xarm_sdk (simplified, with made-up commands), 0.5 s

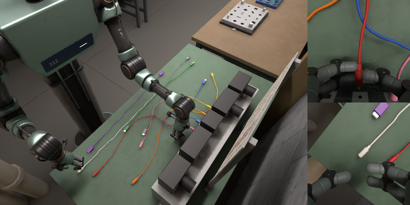R 332 -281 87, 0 0 -100, 64 76 0, 21, tips 0 -20 130, 12 18 130, -12 19 131. L 575 189 31, 4 -2 -100, -1 100 -2, 5, tips 0 12 128, 12 -9 130, -12 -11 130. Base. Camera 786 -222 954, -39 42 -82, 74 67 -2
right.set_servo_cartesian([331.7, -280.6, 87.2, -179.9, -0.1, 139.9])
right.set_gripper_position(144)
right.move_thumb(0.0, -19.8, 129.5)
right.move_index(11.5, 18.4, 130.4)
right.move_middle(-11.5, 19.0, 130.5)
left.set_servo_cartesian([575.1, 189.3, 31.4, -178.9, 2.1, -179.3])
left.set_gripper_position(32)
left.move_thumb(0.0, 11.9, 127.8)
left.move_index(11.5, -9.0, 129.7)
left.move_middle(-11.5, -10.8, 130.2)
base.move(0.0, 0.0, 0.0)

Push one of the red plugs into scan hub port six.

right.set_servo_cartesian([331.1, -280.6, 87.3, -179.8, -0.1, 139.9])
right.move_thumb(0.0, -20.1, 129.9)
right.move_index(11.5, 18.6, 130.2)
right.move_middle(-11.5, 18.9, 130.6)
left.set_servo_cartesian([578.1, 190.3, 27.3, -178.8, 2.5, -179.1])
left.set_gripper_position(0)
left.move_thumb(0.0, 0.3, 120.3)
left.move_index(11.5, 1.1, 123.8)
left.move_middle(-11.5, 0.2, 123.8)
base.move(0.2, 0.1, 0.0)
